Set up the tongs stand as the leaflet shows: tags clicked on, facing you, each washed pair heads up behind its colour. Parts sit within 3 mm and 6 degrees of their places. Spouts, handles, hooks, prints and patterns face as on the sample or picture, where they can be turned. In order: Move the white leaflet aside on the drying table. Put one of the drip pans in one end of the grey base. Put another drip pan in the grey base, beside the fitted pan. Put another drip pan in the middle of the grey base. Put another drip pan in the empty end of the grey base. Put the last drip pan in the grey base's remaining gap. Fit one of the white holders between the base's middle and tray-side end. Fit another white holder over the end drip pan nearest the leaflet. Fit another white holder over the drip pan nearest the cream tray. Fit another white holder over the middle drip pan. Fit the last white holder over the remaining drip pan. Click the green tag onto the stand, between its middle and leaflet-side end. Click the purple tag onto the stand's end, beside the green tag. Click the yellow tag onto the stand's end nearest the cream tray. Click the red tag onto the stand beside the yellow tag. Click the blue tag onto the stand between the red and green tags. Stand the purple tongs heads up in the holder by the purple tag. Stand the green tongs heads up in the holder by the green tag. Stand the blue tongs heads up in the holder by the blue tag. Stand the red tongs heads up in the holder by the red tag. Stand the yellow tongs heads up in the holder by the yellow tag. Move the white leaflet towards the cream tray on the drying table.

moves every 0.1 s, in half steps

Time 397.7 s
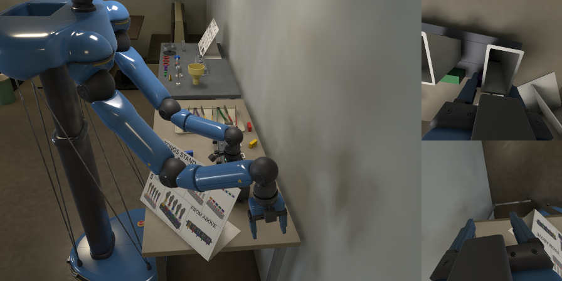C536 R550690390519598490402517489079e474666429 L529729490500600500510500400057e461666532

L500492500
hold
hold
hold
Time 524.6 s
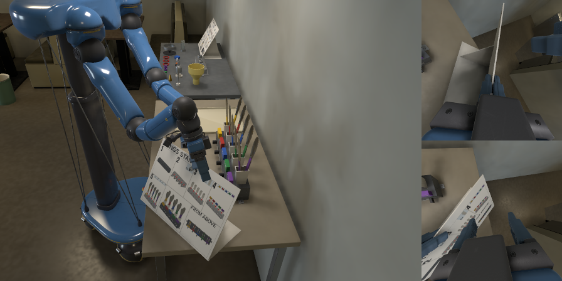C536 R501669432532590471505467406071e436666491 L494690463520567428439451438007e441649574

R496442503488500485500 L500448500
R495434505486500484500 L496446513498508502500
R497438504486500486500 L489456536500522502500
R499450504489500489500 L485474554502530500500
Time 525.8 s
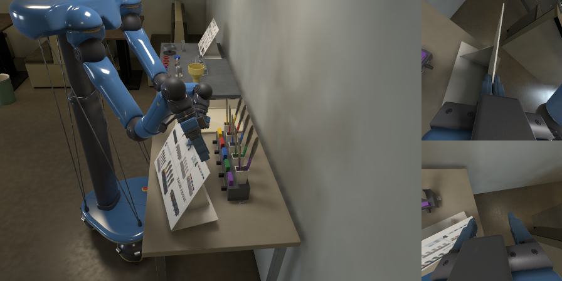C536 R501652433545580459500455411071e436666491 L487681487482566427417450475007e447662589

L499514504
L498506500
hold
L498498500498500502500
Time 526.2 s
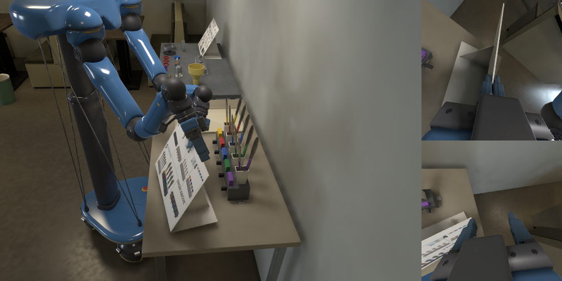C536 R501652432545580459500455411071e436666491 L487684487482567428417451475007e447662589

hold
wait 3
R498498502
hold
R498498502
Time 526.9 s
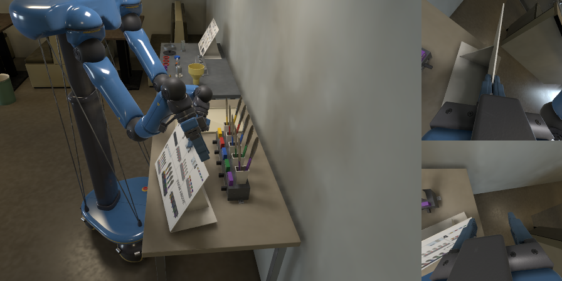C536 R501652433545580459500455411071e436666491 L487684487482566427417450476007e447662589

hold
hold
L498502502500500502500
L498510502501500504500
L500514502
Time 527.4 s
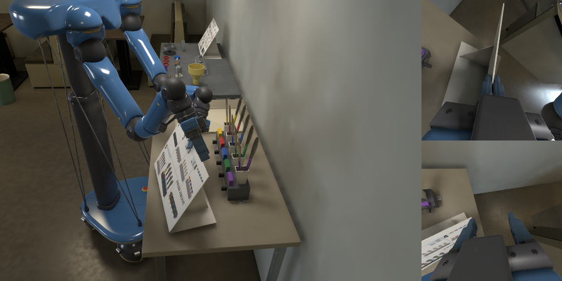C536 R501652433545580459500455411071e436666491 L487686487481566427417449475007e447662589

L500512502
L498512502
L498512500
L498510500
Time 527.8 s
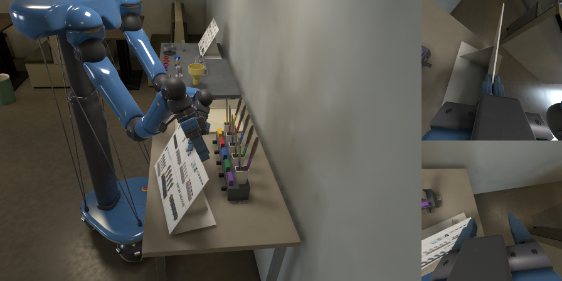C536 R501652433545580459500455411071e436666491 L487689487481566428417449475007e447663590

L498508500
L498508502
L500506502
hold
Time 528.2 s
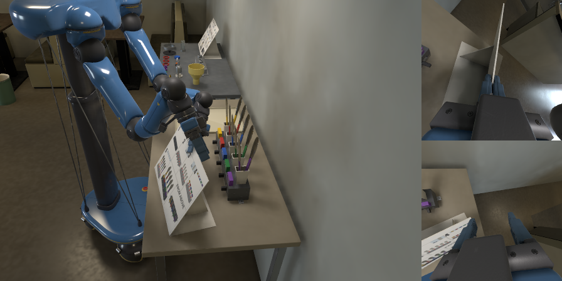C536 R501652433545580459500455411071e436666491 L487691487481566427417449476007e446664590

hold
L498498500
hold
L498500500500500500533
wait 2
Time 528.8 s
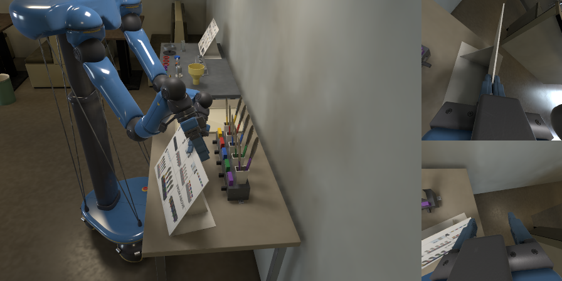C536 R501652433545580459500455411071e436666491 L487691487481566427417449476011e446664590

hold
hold
hold
L500498500
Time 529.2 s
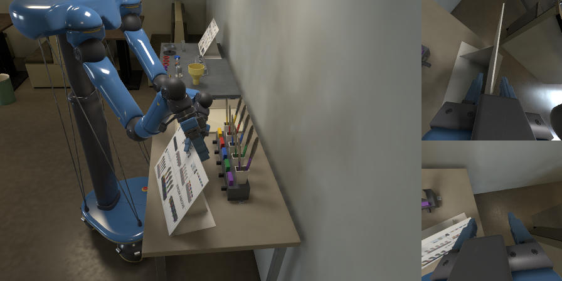C536 R501652433545580459500455411071e436666491 L487691487481566427417449476040e446664590

L504490501
L513478504
L523458509
L532440512
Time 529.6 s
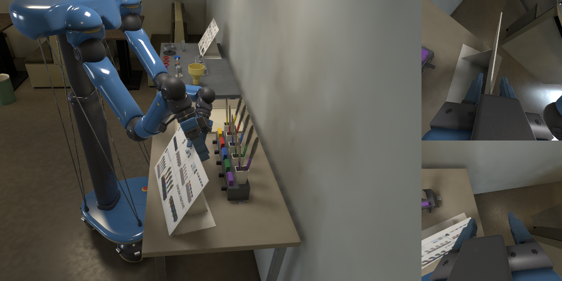C536 R501652433545580459500455411071e436666491 L491684488481566427417449476040e448661590

L536420511
L530410510
L523416507
L517432506
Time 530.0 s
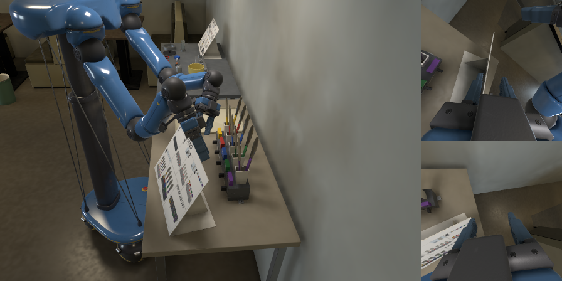C536 R501652433545580459500455411071e436666491 L497666490481566427417449476040e455653588

L510454503
L506472501
L504488501
hold
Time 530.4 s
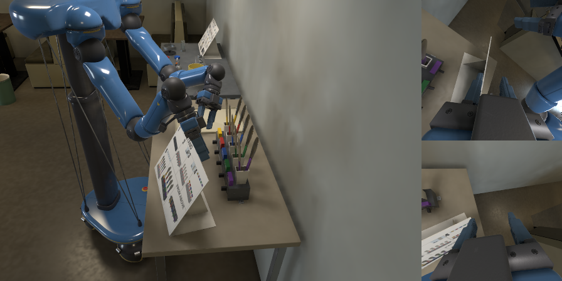C536 R501652433545580459500455411071e436666491 L498660491481566427417449476040e457650587

hold
hold
hold
hold
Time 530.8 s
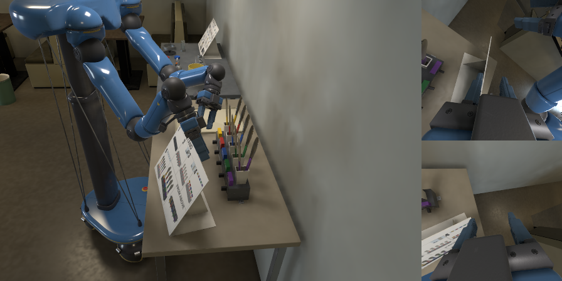C536 R501652433545580459500455411071e436666491 L498661491481566427417449476040e457650587

hold
hold
hold
hold
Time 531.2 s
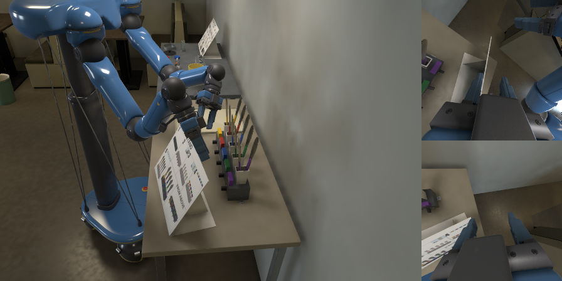C536 R501652433545580459500455411071e436666491 L498661491481566427417449476040e457650587

done
